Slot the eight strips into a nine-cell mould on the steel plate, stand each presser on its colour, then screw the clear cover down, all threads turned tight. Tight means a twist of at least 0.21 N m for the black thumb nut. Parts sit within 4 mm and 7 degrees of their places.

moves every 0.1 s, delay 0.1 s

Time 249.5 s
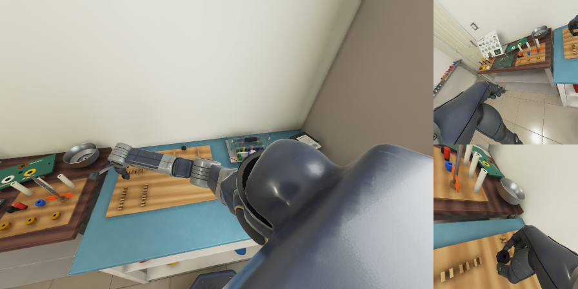C544 R394651357500600500422500562013t515527624i515566625m507544563r490542556l478541551e492608327 L376580201501600500579500438096t515512623i521394624m504394625r487393622l472396602e420582134 E448544

R533462514
R542474518
R547487520
R550495522
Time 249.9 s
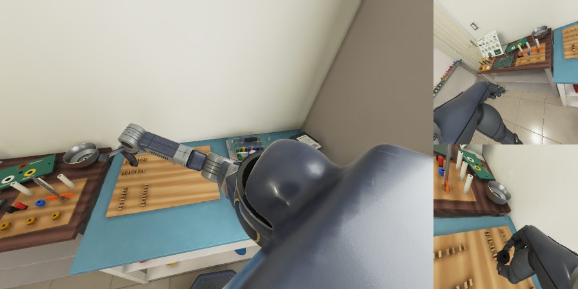C544 R409637364500600500422500562013t515527624i515566625m507545563r490542556l478542551e502608332 L376580201501600500579500438096t515512623i521394624m504394625r487393622l472396602e420582134 E448544

R551498522e536510500
R550499522e535509498
R550500522e532508495
R550500521e530508494
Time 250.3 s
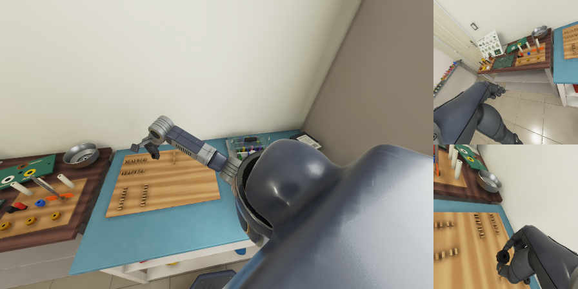C544 R428636372500600500422500562013t515527624i515566625m507545563r490542556l478542551e518613331 L376580201501600500579500438096t515512623i521394624m504394625r487393622l472396602e420582134 E448544

R550500521e528507493
R550500522e526505493
R550499522e524503493
R550500521e523502493
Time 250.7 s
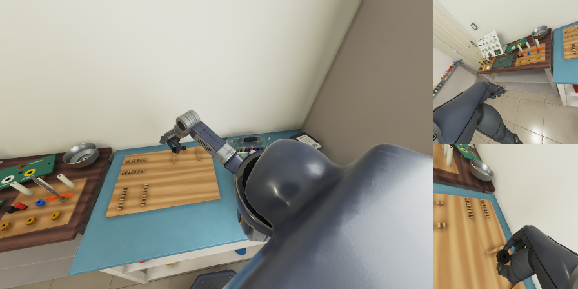C544 R453636383500600500422500562013t515527624i515566625m507545563r490542556l478542551e531616328 L376579201501600500579500438096t515512623i521394624m504394625r487393622l472396602e420582134 E448544

R550499521
R550499522
R550500522
R550500522
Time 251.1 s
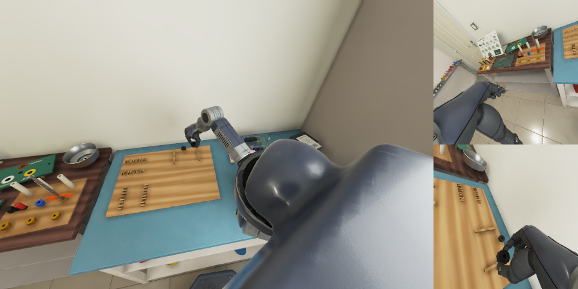C544 R474636393500600500422500562013t515527624i515566625m507545563r490542556l478542551e540617325 L376580201501600500579500438096t515512623i521394624m504394625r487393622l472396602e419582134 E448544

R550499521t502511498r500501500
R550499521e518492501
R550500521501500499500e518490503
R550501521e515489503
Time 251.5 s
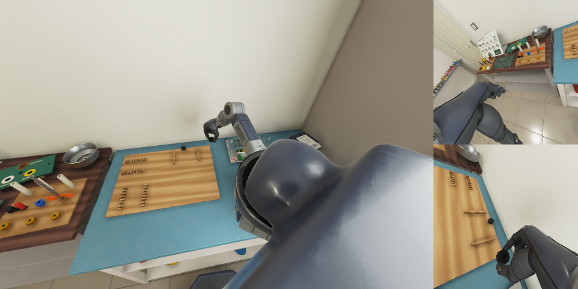C544 R494636401500600500422500562013t516527624i515566625m507545563r490543556l478542551e547615324 L376580201501600500579500438096t515512623i521394624m504394625r487393622l472396602e419582134 E448544

R550502521e513488505
R546505520
R538511517
R527514511
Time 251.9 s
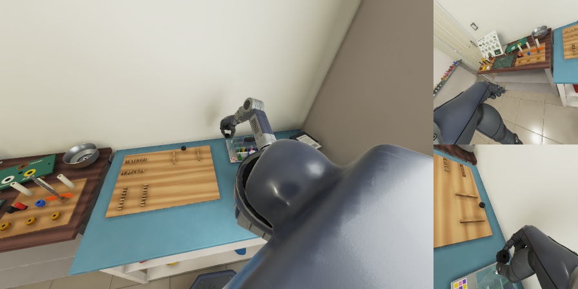C544 R517638411500600500421500562013t516527624i515566625m507545563r490543556l478542551e553610326 L376580201500600500579500438096t515512623i521394624m504394625r487393622l472396602e419582134 E448544

R513514504
R504510501
hold
R500501499
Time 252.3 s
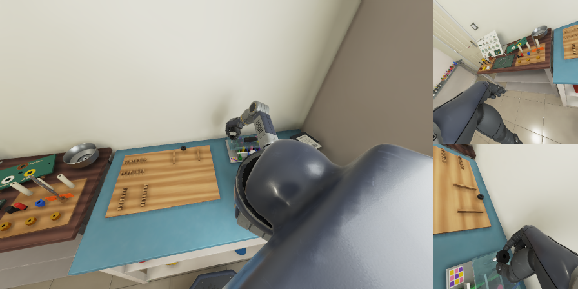C544 R522644414501600500422500562013t516527624i515566625m507545563r490543556l478542551e554610326 L376580201500600500579500438096t515512623i521394624m504394625r487393622l472396602e419582134 E448544

hold
hold
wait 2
R500499498
hold
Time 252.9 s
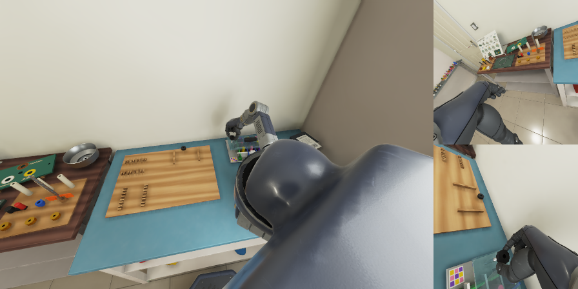C544 R522644414501600501422500562013t516527624i515566625m507545563r490543556l478542551e554610326 L376580201500600500579500438096t515512623i521394624m504394625r487393622l472396602e419582134 E448544

hold
R500499499
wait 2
R500501499500500501500
R500503499499500501500
R501504499
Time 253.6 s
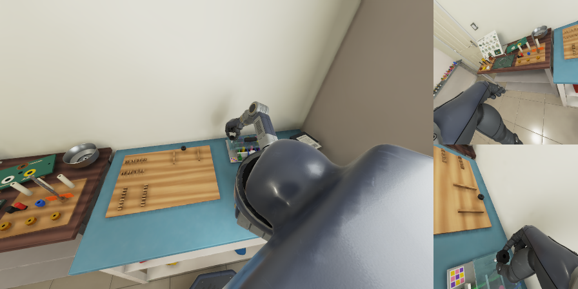C544 R522644413500600500422500562013t516527624i515566625m507545563r490543556l478542551e554610325 L376580201500600500579500438096t515512623i521394624m504394625r487393622l472396602e419582134 E448544

R501504500
R501504500
R500503499t500511497
R501502499
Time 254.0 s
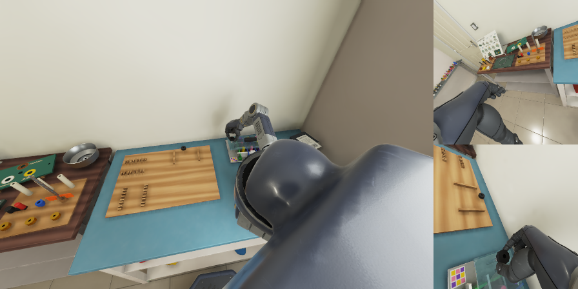C544 R522646413500600499422500562013t516527624i515566625m507545563r490543556l478542551e553610326 L376580201500600500579500438096t515512623i521394624m504394625r487393622l472396602e419582134 E448544

hold
hold
R500499499
hold
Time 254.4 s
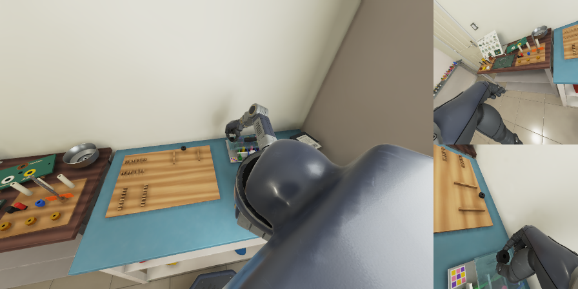C544 R522647413500600499422500562013t515527624i515566625m507545563r490543556l478542551e553611325 L376580201500600500579500438096t515512623i521394624m504394625r487393622l472396602e419582134 E448544

R501501499
R501504499
R501505499
R500504500500502500500
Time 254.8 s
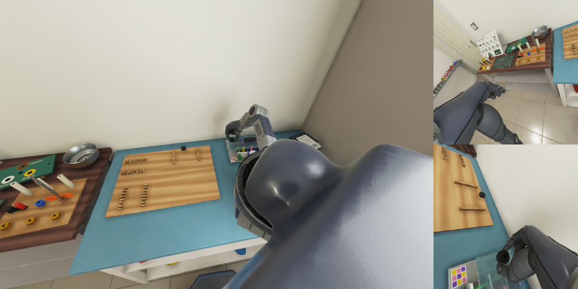C544 R522649413500600499422500562013t515527624i515566625m507545563r490543556l478542551e553611325 L376580201500600500579500438096t515512623i521394624m504394625r487393622l472396602e419582134 E448544

R500502500500510500500
R500500499501519500500
R501500499501526500500
R501500499500528500500t501509498i501493498e497512487
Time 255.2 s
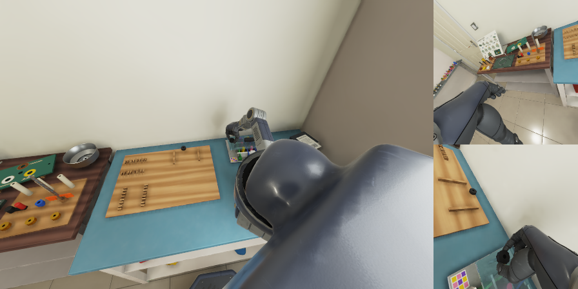C544 R522649413500600500436500577014t514526624i516565625m507545563r490543556l478542551e552614322 L376580201500600500579500438096t515512623i521394624m504394625r487393622l472396602e419582134 E448544

R500500499500523500500t500503500i500497500
R500500499500515500500t500499500i500501500
R500500500500508500500t501498500i500502500
R503500498500504500500t501497500i500503500
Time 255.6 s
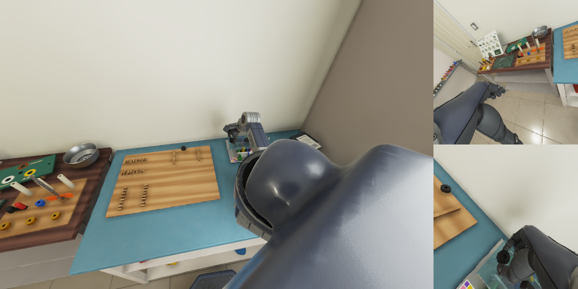C544 R522649413500600500460500592015t513525624i516567626m507545563r490543556l478542551e551618318 L376580201500600500579500438096t515512623i521394624m504394625r487393622l472396602e419582134 E448544

R512499490t501496500i500504500
R521498482t501494500i500507500m500499505r500499502l501498502
R523498477i500503499m500500506r500498506l500499503
R517499475i500495499m500500506r500499504l501498506
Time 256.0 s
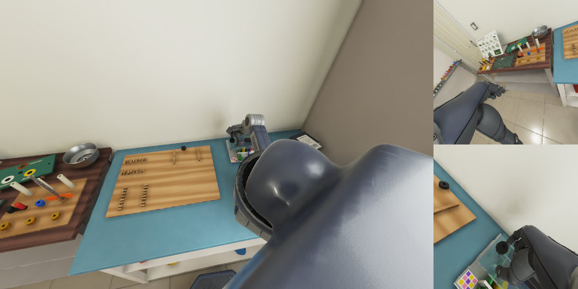C544 R527649410500600501463499593026t515521624i515581626m507544564r490542557l478542551e552621313 L376580201501600500579500438096t515512623i521394624m504394625r487393622l472396602e420582134 E448544

R500499482t500499500i501490499m499500506r500499503l500499503
R483499492i501493500r500500502l501498503
R476500500i501498500m500500503r500500502l501499503
R475502505i501503501m500500502r500500502e498497508
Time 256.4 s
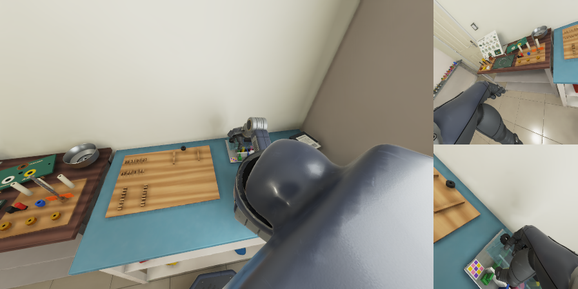C544 R526648404500600501464500593023t515518624i515569624m506544573r490541562l479539557e550624309 L376580201500600500579500438096t515512623i521394624m504394625r487393622l472396602e419582135 E448544

R478502514i500509502r500500502
R485502521i499513502r500500502l500500501
R502501517i498512501r500500502
R518500506i499503500
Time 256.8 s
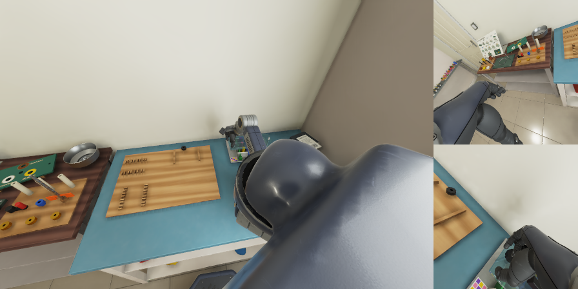C544 R519649409500600500463500593027t515518624i515576626m506544574r490541565l479539559e550621314 L376580201501600500579500438096t515512623i521394624m504394625r487393622l472396602e419582134 E448544

R524498498i500498500
R522498492
R520499485i500492499
R515499479i501488499
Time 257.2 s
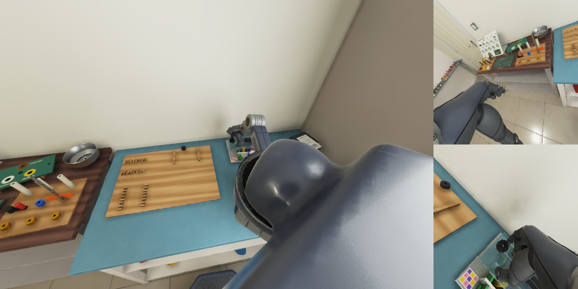C544 R528649408500600500463500593031t515518624i514585626m506544574r490541566l479539559e552621313 L376579201500600500579500438096t515512623i521394624m504394625r487393622l472396602e419582134 E448544

R499500482i502487499
R483500492
R477500501i500500501
R476501506i500506501e498497509
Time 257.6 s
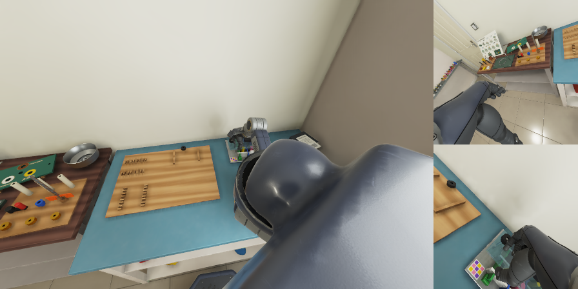C544 R526649403500600500464500593022t515518624i516567624m506544574r490541566l479539559e550624309 L376580201500600500579500438096t515512623i521394624m504394625r487393622l472396602e419582135 E448544

R479501514i499511502e499493515
R486501520i498514502e499490519
R503501516i498513501
R517500506i500502500
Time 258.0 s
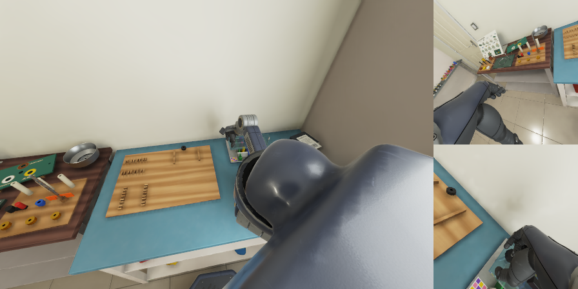C544 R519649409500600500463500593027t515518624i515577626m506544574r490541566l479539559e550621314 L376580201501600500579500438096t515512623i521394624m504394625r487393622l472396602e419582134 E448544

R523499498i500498500
R522498493i500496500
R521499485i500492499
R515500479i501488499
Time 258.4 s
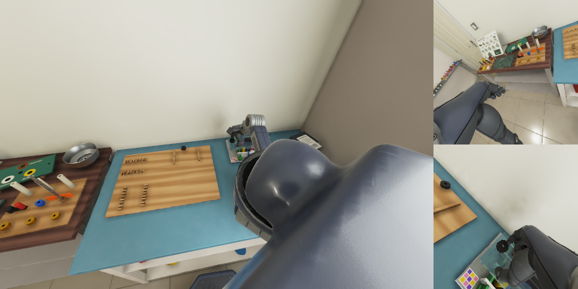C544 R528649408500600500463500593031t515518624i514584626m506544574r490541566l479539559e552621313 L376579201500600500579500438096t515512623i521394624m504394625r487393622l472396602e419582134 E448544

R499500483i502487499
R484499492
R477500500i500501500
R476501505
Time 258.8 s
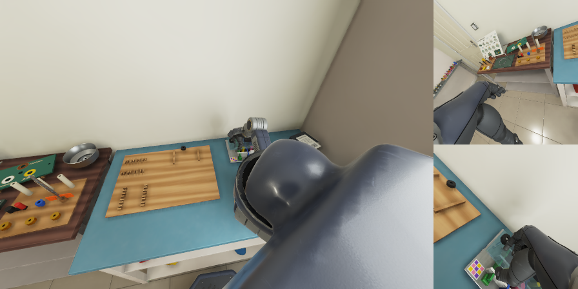C544 R526649403500600500464500593022t515518624i515567624m506544574r490541566l479539559e551624309 L376579201500600500579500438096t515512623i521394624m504394625r487393622l472396602e419582135 E448544

R479501514i499511502
R486502521i499513502
R502501517i499514502e504491512
R517500506i500503500
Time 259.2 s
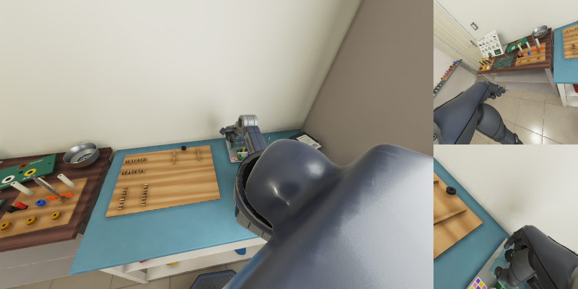C544 R519649409500600500463500593027t515518624i515576625m506544574r490541566l479539559e549622314 L376580201501600500579500438096t515512623i521394624m504394625r487393622l472396602e419582134 E448544

R524499498i500498500
R522498492
R520499485i500492499
R515500479i500488499
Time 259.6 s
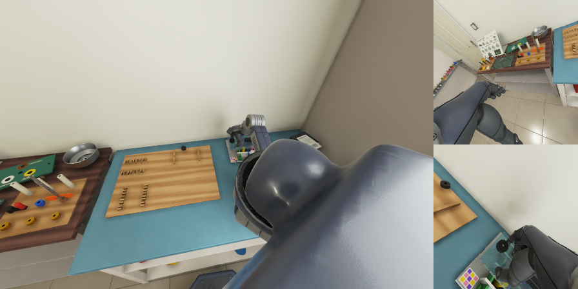C544 R528649408500600500463500593031t515518624i514585626m506544574r490541566l479539559e552621313 L376579201500600500579500438096t515512623i521394624m504394625r487393622l472396602e419582134 E448544

R499500482i501487499
R483499492i501493500
R477499500i500500501
R476501506i500505501
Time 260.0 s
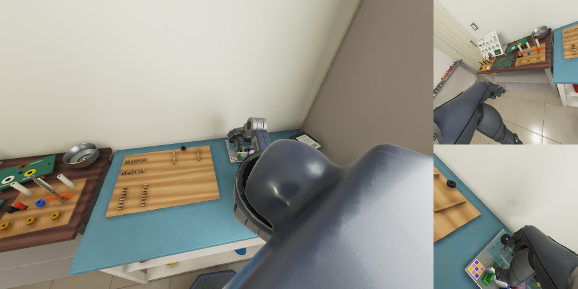C544 R526649403500600500464500593022t515518624i515567624m506543574r490541566l479539559e551624309 L376579201500600500579500438096t515512623i521394624m504394625r487393622l472396602e419582135 E448544

R479502514i500510501
R486502520i499514501e500489519
R503501517i499514501
R517500506i499503500
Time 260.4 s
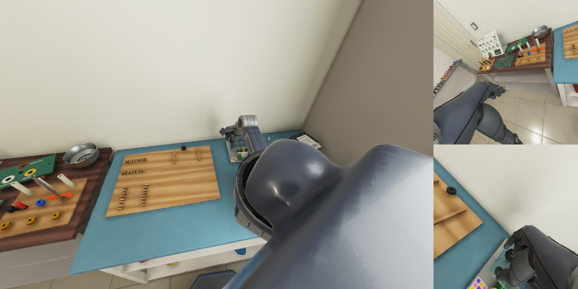C544 R519650409500600500463500593027t515518624i515576625m506544574r490541566l479539559e550622314 L376580201501600500579500438096t515512623i521394624m504394625r487393622l472396602e419582134 E448544

R523499498i500498500
R522498493i500496500
R521499485i500492500
R515499479i501488499
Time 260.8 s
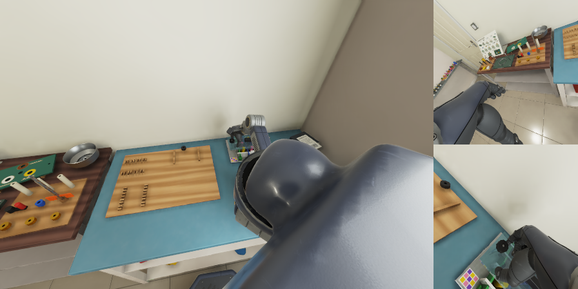C544 R527650409500600500463500593031t515518624i515584626m506544574r490541566l479539559e552621313 L376580201500600500579500438096t515512623i521394624m504394625r487393622l472396602e419582134 E448544

R499500482i502487499
R484500492
R477500500i500501500
R476501506i500506501
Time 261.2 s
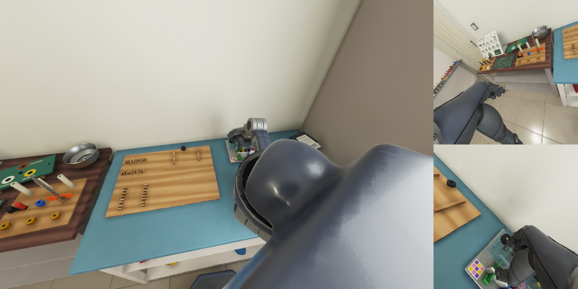C544 R526649403500600500464500593022t515518624i516567624m506544574r490541566l479539559e551624308 L376580201500600500579500438096t515512623i521394624m504394625r487393622l472396602e419582135 E448544

R479501514i499511502
R485501522i499514502e501489520
R500501523i498513502
R512500518i499502500
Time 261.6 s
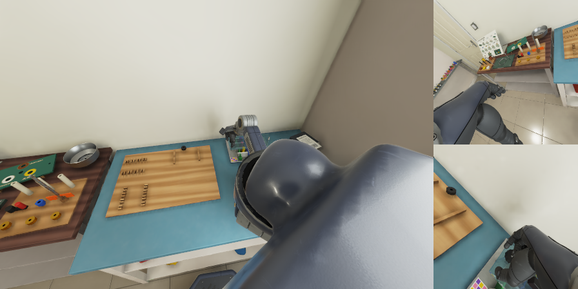C544 R519649410500600500463500593027t515518624i515577625m506544574r490541566l479539559e550621314 L376580201501600500579500438096t515512623i521394624m504394625r487393622l472396602e419582134 E448544

R511498509i500497500
hold
hold
hold
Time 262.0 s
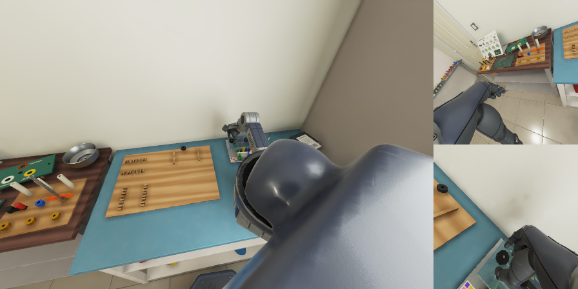C544 R522649413500600500463500593027t515518624i515576626m506544574r490541566l479539559e551619317 L376579201500600500579500438096t515512623i521394624m504394625r487393622l472396602e419582134 E448544

R512500490
R523499480
R523498476
R516500476i501492499
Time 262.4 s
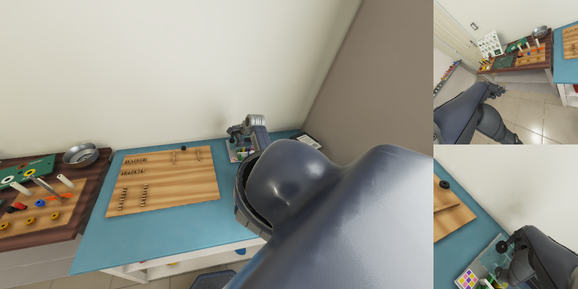C544 R528649408500600501463499593031t515518624i514584626m506544574r490541566l479539559e552621313 L376579201501600500579500438096t515512623i521394624m504394625r487393622l472396602e419582134 E448544

R498500482i502489499
R483499492
R478500501i500499500
R477501506i500504501e498496509
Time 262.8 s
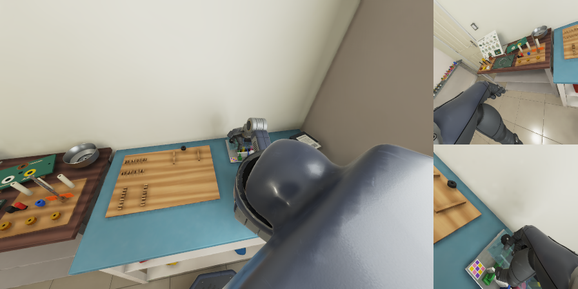C544 R526649403500600500463500593023t515518624i515569624m506544574r490541566l479539559e551624308 L376579201500600500579500438096t515512623i521394624m504394625r487393622l472396602e419582135 E448544

R480501514i499509501
R486501521i499511502
R502501517i498511501
R517500506i500502500
